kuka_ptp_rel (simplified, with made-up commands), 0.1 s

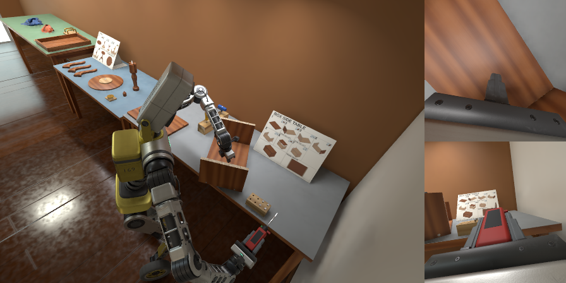R joints 15 69 -67 73 -125 -73 10, 439 -408 812, 85 44 30, 44 -89 7, 42. L joints 102 19 -122 99 -101 61 94, 477 72 815, 29 5 -96, 17 -99 0, 0. Torso joints 346. Base. Camera 17 -752 1780, 28 69 -66, 95 -30 9

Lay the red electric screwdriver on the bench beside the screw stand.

R: PTP_REL {A1 2.09, A2 -1.63, A3 0.89, A4 -0.02, A5 1.34, A6 5.27, A7 -0.91}
R: GRIP(31.7)
